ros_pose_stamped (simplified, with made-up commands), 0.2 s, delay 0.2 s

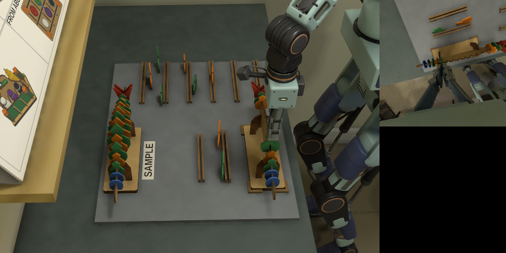R 396 312 187, 0 -1 -100, -9 -100 1, 3. Base. Camera 672 1150 1097, -6 -69 -72, -99 10 -1
pose: {position: {x: 0.3957, y: 0.3119, z: 0.1869}, orientation: {x: 0.999, y: -0.044, z: -0.002, w: 0.004}}
gripper: {position: 0.0029}
base: {forward: 0.0000, left: 0.0000, turn_left: 0.000}

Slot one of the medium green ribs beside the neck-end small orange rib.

pose: {position: {x: 0.3965, y: 0.3118, z: 0.1745}, orientation: {x: 0.999, y: -0.044, z: -0.002, w: 0.004}}
gripper: {position: 0.0000}
